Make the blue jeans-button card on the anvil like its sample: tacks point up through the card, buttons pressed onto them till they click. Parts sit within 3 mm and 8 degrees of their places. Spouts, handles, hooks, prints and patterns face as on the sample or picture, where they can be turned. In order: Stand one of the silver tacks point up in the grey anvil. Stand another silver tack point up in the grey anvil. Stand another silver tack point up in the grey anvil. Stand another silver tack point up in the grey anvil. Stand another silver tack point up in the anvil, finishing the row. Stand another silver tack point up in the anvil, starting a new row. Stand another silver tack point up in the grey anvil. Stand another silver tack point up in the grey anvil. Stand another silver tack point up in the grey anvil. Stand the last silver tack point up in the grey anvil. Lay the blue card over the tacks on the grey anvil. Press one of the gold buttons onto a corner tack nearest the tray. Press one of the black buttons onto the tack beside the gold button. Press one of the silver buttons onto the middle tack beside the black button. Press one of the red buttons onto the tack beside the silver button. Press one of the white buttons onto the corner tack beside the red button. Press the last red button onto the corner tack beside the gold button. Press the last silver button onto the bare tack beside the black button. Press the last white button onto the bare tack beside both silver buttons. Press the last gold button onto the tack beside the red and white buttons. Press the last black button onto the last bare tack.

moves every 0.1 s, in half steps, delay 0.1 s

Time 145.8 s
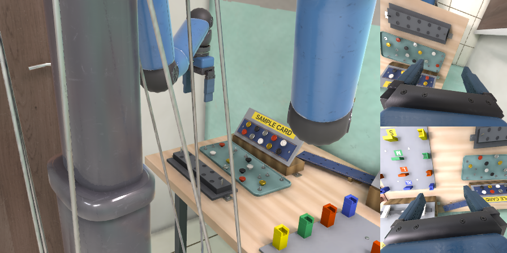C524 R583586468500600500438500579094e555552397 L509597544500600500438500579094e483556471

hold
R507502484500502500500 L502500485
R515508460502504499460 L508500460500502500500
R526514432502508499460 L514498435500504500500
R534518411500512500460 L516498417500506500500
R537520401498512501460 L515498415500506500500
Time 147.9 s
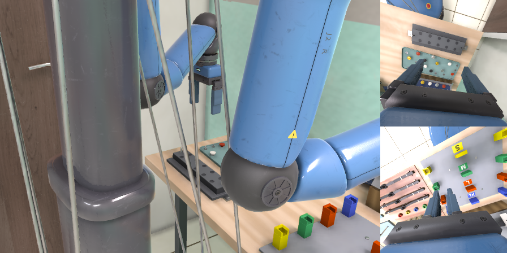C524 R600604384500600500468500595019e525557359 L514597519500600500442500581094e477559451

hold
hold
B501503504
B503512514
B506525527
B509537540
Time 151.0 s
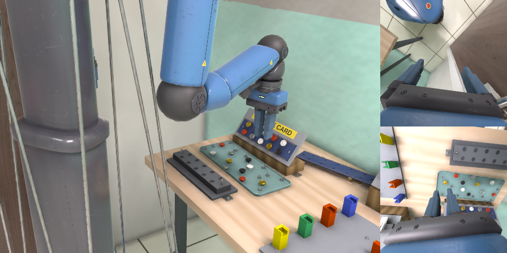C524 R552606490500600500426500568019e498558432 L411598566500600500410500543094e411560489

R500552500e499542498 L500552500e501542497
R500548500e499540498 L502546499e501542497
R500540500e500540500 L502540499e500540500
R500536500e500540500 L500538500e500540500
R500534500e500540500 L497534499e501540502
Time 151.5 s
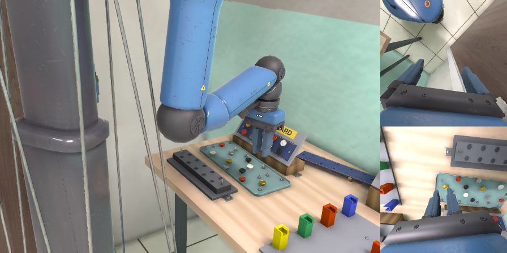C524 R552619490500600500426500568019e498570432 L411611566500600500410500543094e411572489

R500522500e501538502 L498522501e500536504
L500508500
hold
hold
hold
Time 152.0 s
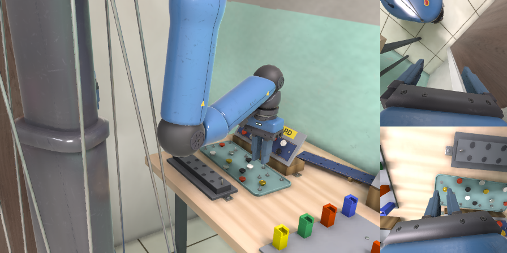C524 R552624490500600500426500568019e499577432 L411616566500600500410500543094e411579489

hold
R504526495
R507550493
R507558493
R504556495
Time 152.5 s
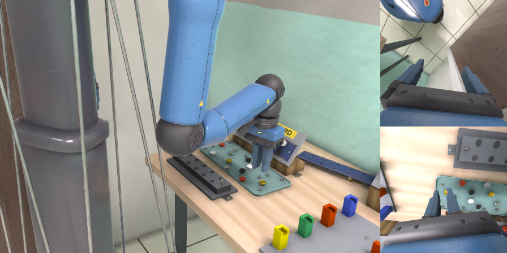C524 R553631489500600500426500568019e498577432 L411617566500600500410500543094e411579489

R502544499
R500526500
R500510500
hold
hold
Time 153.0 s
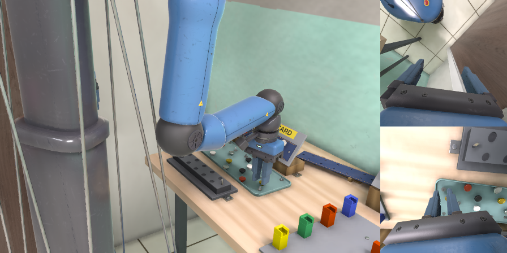C524 R554640489500600500426500568019e498577432 L411617566500600500410500543094e411579489

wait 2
R500516500
R500530500
R500526500
R502516499
R502508499
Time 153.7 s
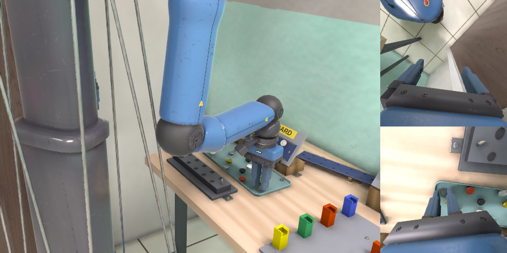C524 R554644489500600500426500568019e498577432 L411617566500600500410500543094e411579489

hold
R500500500500502500500
R500500500500502500481
hold
hold
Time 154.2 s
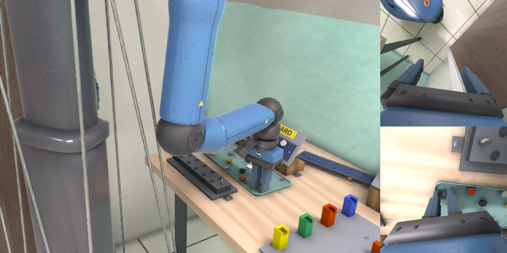C524 R554645488500600500427500568019e498577432 L411617566500600500410500543094e411579489

hold
hold
hold
R497472502
R491446508
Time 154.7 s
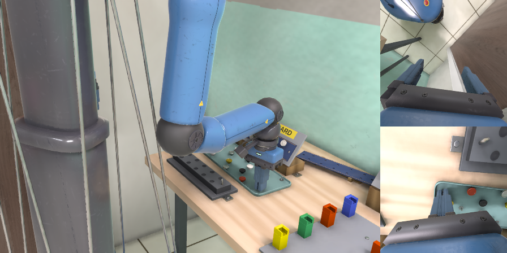C524 R554645489500600500427500568002e498577432 L411617566500600500410500543094e411579489

R468438525
R444444542500502500500
R429460556
R421480562501504502500
R418490565
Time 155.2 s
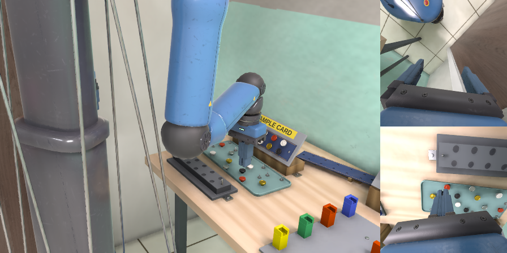C524 R541631499501600500428501569002e501577429 L411617566500600500410500543094e411579489

R416494566499502503500
R416496566499502503500
R416498566501504502500
R416498566
R420502564501502502500
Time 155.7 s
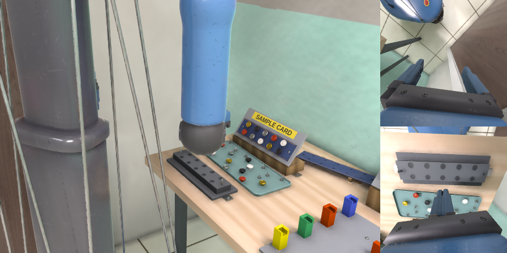C524 R518629517501600500430501571002e510578436 L411617566500600500410500543094e411579489

R432508554501502502500
R448514542501502502500
R468518525501502502500
R487518510
hold
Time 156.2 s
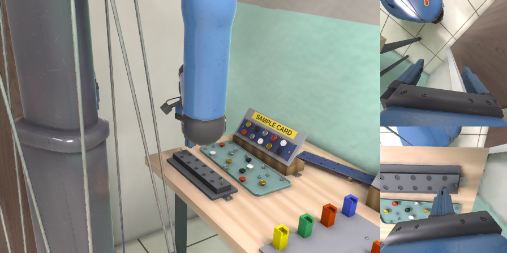C524 R503633528500600500431500572002e511579448 L411617566500600500410500543094e411579489

R500504500
hold
hold
hold
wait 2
R500512500
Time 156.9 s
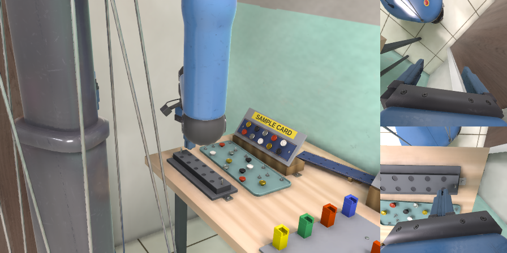C524 R503634528500600500431500572002e511579448 L411617566500600500410500543094e411579489

R500522500
R500522500
R500518500
R500512500
R500510500
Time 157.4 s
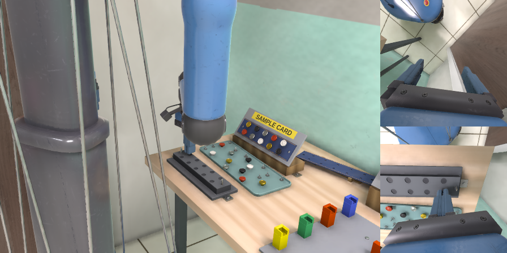C524 R503638528500600500431500572002e511579448 L411617566500600500410500543094e411579489

hold
hold
R500502500500500500512
hold
hold
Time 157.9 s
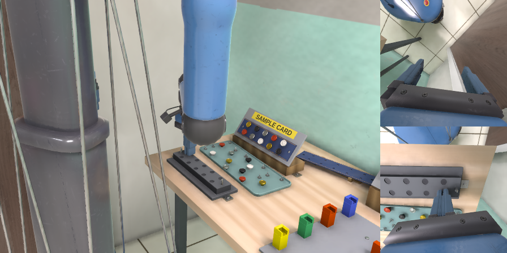C524 R503639528500600500431500572003e511579448 L411617566500600500410500543094e411579489

R500500500
R500494500
R503476505
R511460517500502500505
R525462543500510500500
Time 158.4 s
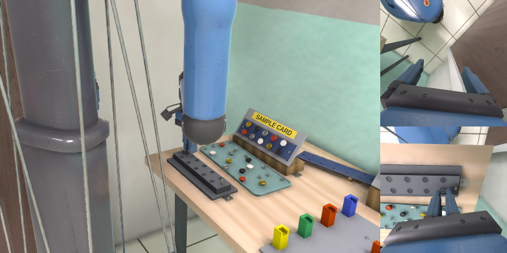C524 R504636529500600500431500572019e511579449 L411617566500600500410500543094e411579489

R541474569500516500500
R548490581500520500500
R546506577500520500500
R534524559500516500500
R521534537500512500500
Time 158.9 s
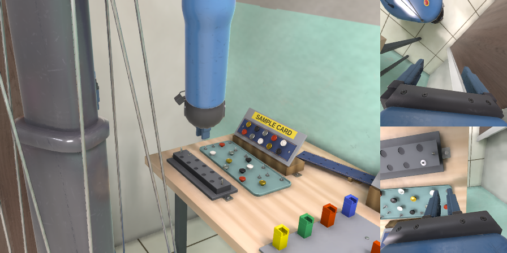C524 R515633548500600500443500582019e512576466 L411617566500600500410500543094e411579489

R510530515
R502522503
hold
R500502500
R500500500
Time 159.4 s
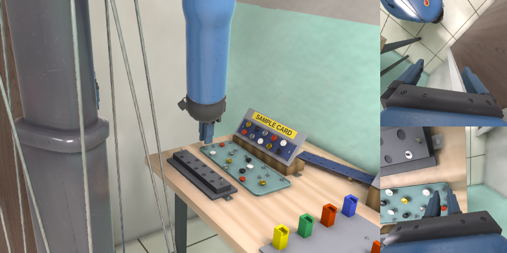C524 R517640551500600500447500585019e512575472 L411617566500600500410500543094e411579489

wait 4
R500514500
R500528500
R500528500
R500518500
hold
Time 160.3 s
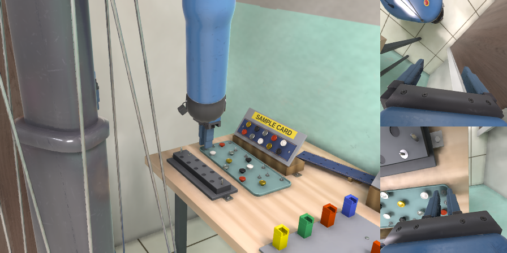C524 R517644551500600500447500585019e512575472 L411617566500600500410500543094e411579489

hold
R500500500500500500481
hold
hold
hold
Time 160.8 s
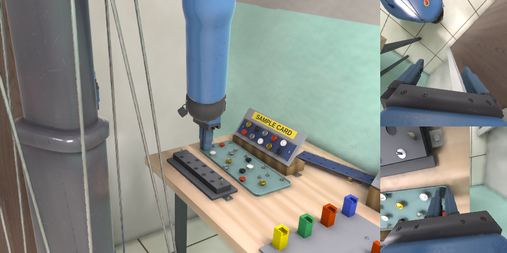C524 R517645551500600500447500584005e512575472 L411617566500600500410500543094e411579489

hold
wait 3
R499476498
R497450492
R492440468
R485444439
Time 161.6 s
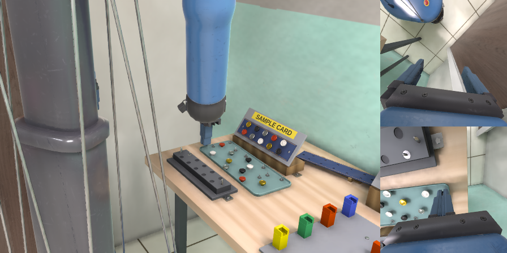C524 R517640551500600500447500585002e512575471 L411617566500600500410500543094e411579489

R480462418
R478484408
R478500408
R479510417
R484522437
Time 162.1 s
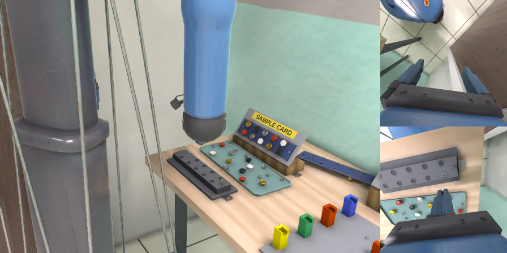C524 R511631529500600500446500584002e511579449 L411617566500600500410500543094e411579489

R491530459
R494528480
R499520494
R500514500
R500512500
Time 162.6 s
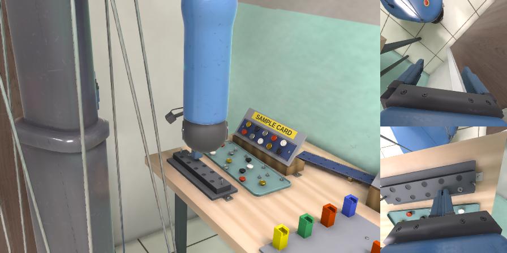C524 R509638519500600500446500584002e511579439 L411617566500600500410500543094e411579489

hold
hold
R500500500500500500511
hold
hold
hold
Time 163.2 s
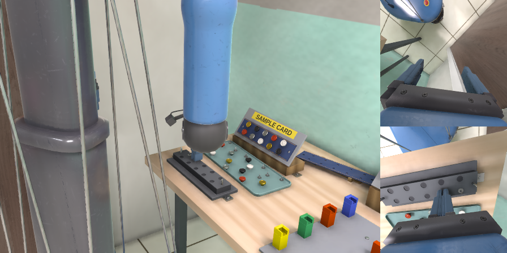C524 R509639519500600500447500584002e511579439 L411617566500600500410500543094e411579489

hold
R500500500
R501496502
R504478510
R509462522502500499505
R520464551
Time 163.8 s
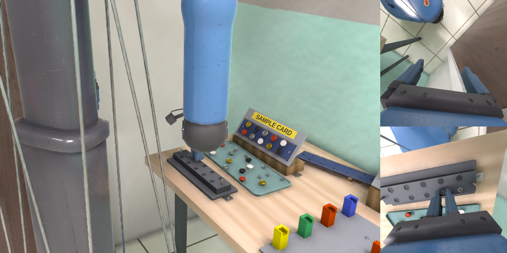C524 R509637520500600500447500584013e511579440 L411617566500600500410500543094e411579489

R530474578
R536486591
R536496595 L501500502
R536504591
R534512585
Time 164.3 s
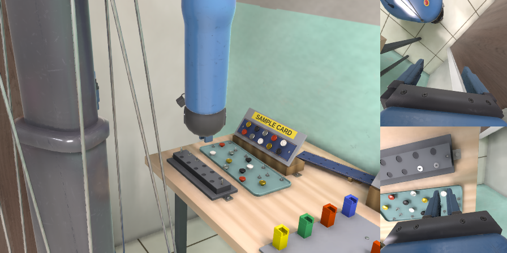C524 R517632541500600500447500585018e512578461 L411617566500600500410500543094e411579489

R525522567
R516530544
R508530521
R504522507
R500510500500500500500
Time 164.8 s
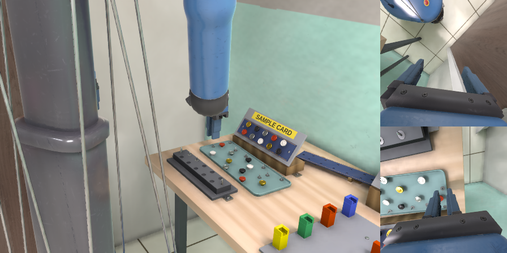C524 R523638556500600500447500584018e514573477 L411617566500600500410500543094e411579489

hold
hold
R500500500
hold
hold
R501514497
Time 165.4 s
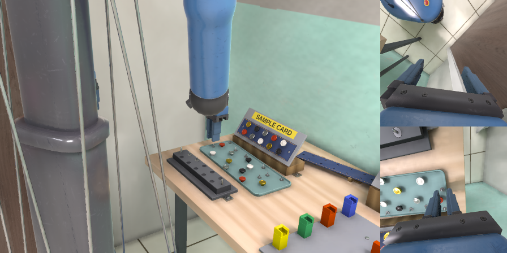C524 R523640557500600500446500584018e514573478 L411617566500600500410500543094e411579489

R501528494
R501528494
R502518496
R502508499
hold
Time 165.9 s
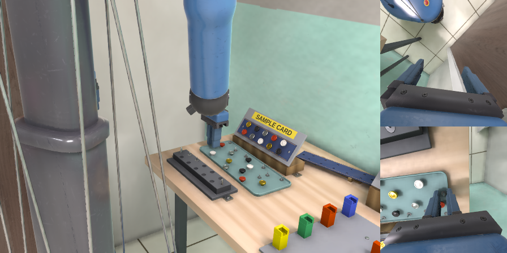C524 R524645556500600500447500585018e515573477 L411617566500600500410500543094e411579489

hold
R500500500500500500481
hold
hold
hold
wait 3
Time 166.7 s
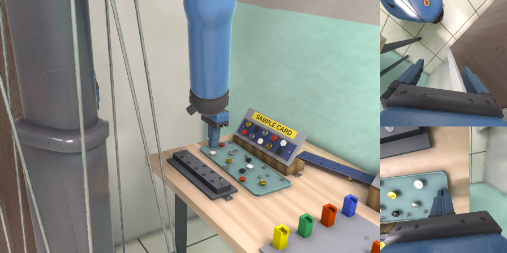C524 R524645556500600500447500585002e515573478 L411617566500600500410500543094e411579489

hold
R498474497
R498450489
R492442465
R487446435
R482462415
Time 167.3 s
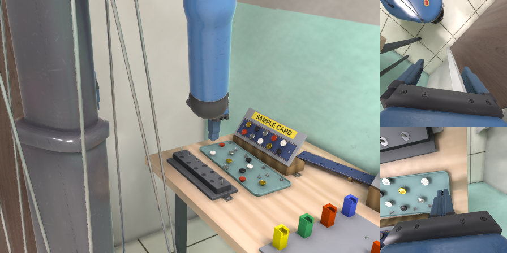C524 R523635550500600500446500584002e513576468 L411617566500600500410500543094e411579489

R479482402
R480494400
R480500400
R480506404
R483512412
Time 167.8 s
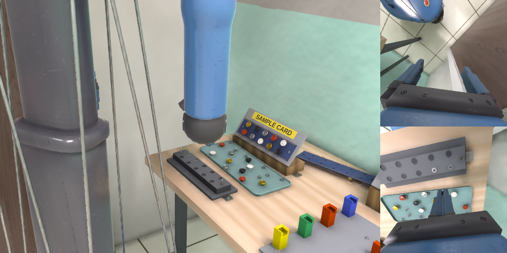C524 R518631527500600500447500585002e511579447 L411617566500600500410500543094e411579489

R486520433
R490528454
R495526477
R499522494
R500516500
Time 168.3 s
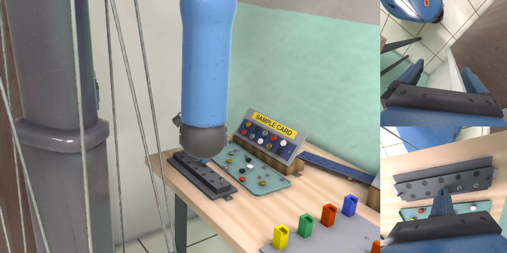C524 R515637510500600500447500585002e510578431 L411616566500600500410500543094e411579489

R500512500
hold
R500502500
hold
hold
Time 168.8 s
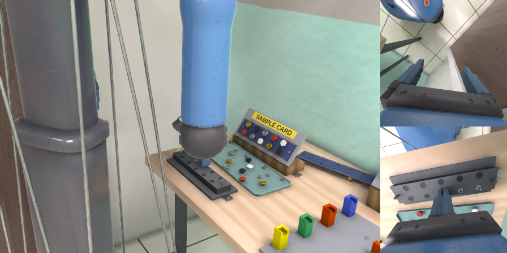C524 R515639510500600500447500585002e510578431 L411617566500600500410500543094e411579489

R500502500500500500511
hold
hold
hold
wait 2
R506486499
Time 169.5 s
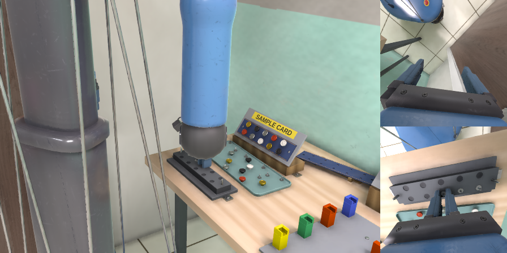C524 R515640510500600500447500585013e510578431 L411617566500600500410500543094e411579489

R515466498
R540460496500500500505
R573468492
R595480490
R602490490
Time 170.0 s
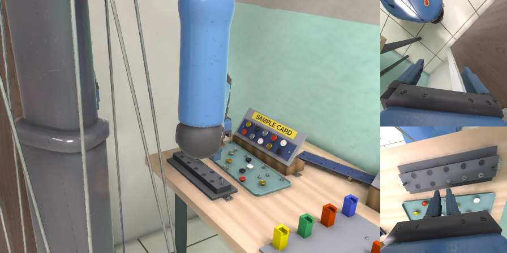C524 R524632509500600500446500584018e508578431 L411617566500600500410500543094e411579489

R603502487
R601510489
R588518490
R567530494
R540534496
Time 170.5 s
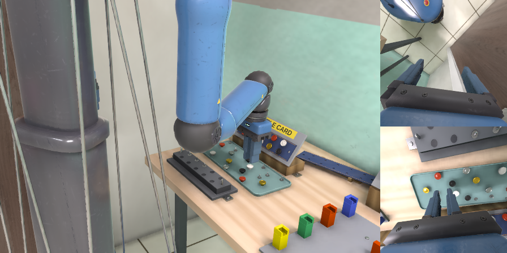C524 R551633507499600500446499584018e507579440 L411617566500600500410500543094e411579489

R517528497
R504516500
R500506500
hold
hold
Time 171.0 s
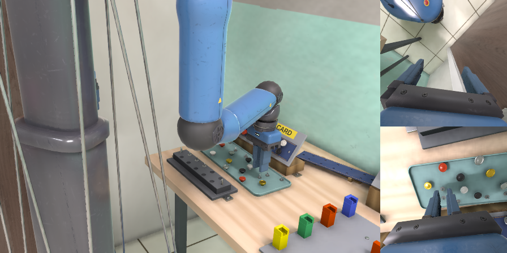C524 R556639506500600500446500584018e509579442 L411617566500600500410500543094e411579489

hold
hold
R499518498
R500534496
R500530493
R500520496
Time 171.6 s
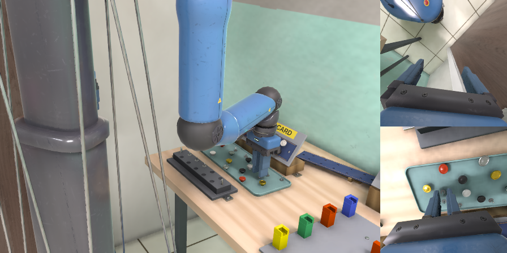C524 R556644505500600500446500584018e508579442 L411617566500600500410500543094e411579489

hold
R500502500
R500500500500500500481
hold
hold
hold
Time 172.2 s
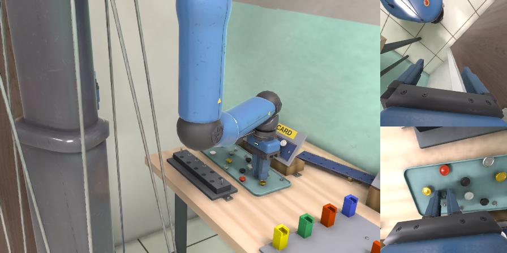C524 R556646505500600500447500584011e508579442 L411617566500600500410500543094e411579489

hold
hold
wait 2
R497472499
R490446499
R465438496
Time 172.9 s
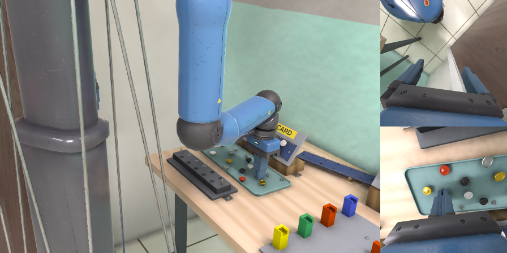C524 R556644505500600500447500584002e508579441 L411617566500600500410500543094e411579489

R435442494
R412460491
R401482489
R398500488
R405510491
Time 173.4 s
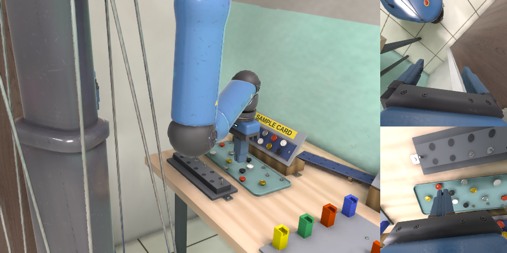C524 R538631503501600500447501585002e504578431 L411617566500600500410500543094e411579489

R425524493
R449534494
R475532497
R493524500
R498516501
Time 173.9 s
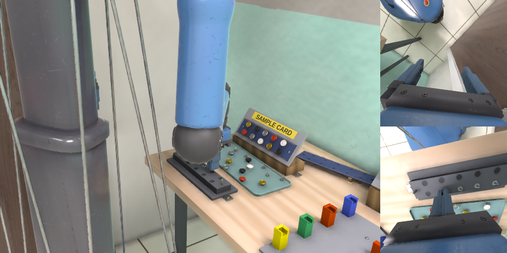C524 R520638501500600500446500584002e507576423 L411617566500600500410500543094e411579489

R500512500
R500506500
hold
hold
R504502500
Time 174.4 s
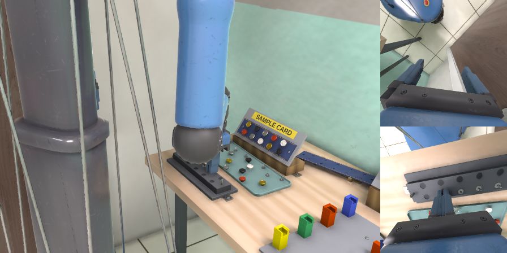C524 R520640502500600500447500585002e507576423 L411617566500600500410500543094e411579489

R504498500
R503498501
R500498504
R498498501
R499500498
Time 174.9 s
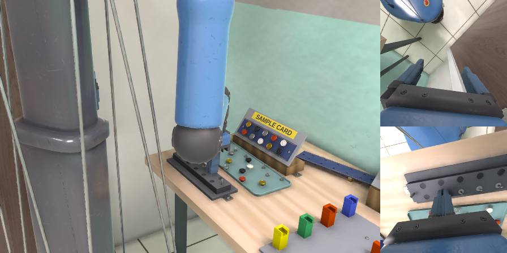C524 R520640502500600499447500585002e507576423 L411617566500600500410500543094e411579489

R501502497
R503502501
hold
hold
hold
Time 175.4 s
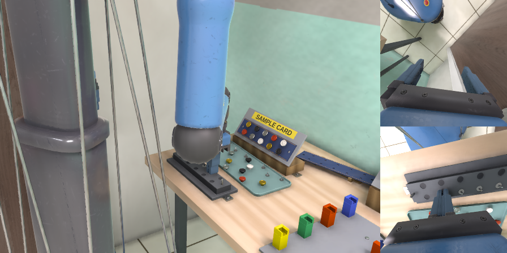C524 R520640501500600500447500584002e507576423 L411617566500600500410500543094e411579489

R501502502500500500511
hold
hold
hold
R501498502
R509478504
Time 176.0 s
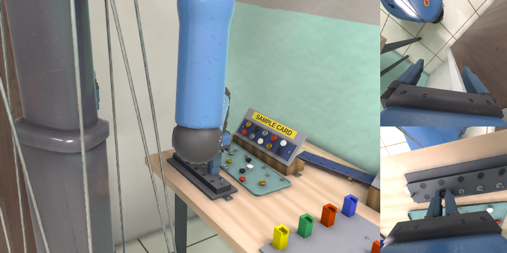C524 R520640501500600500447500585013e507576423 L411616566500600500410500543094e411579489

R524456504500500500505
R556456510
R587470514
R603484518
R608496518
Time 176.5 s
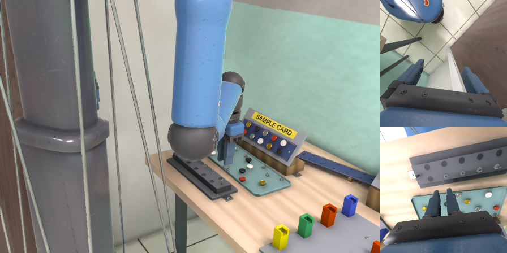C524 R532632504499600500447500585018e505577429 L411617566500600500410500543094e411579489

R606504519
R600512517
R581524513
R557534509
R531532504501500497500
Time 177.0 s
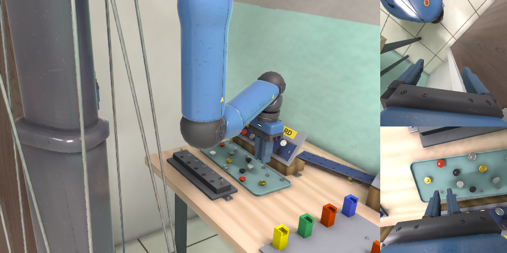C524 R559634508499600500447500585018e511579445 L411617566500600500410500543094e411579489

R510524501
R500512500
hold
hold
hold
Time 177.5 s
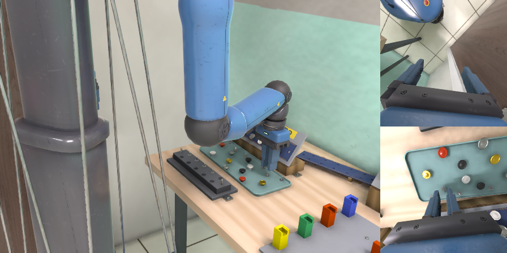C524 R563640509500600500447500585018e512579447 L411617566500600500410500543094e411579489

hold
R498516501
R498532501
R497530499
R499520498
R499510498
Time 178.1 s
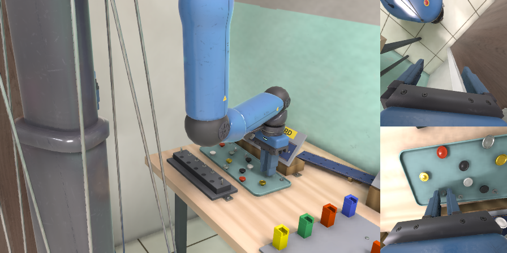C524 R563645509500600500447500585018e512579447 L411617566500600500410500543094e411579489

R500502500
hold
R500500500500500500481
hold
hold
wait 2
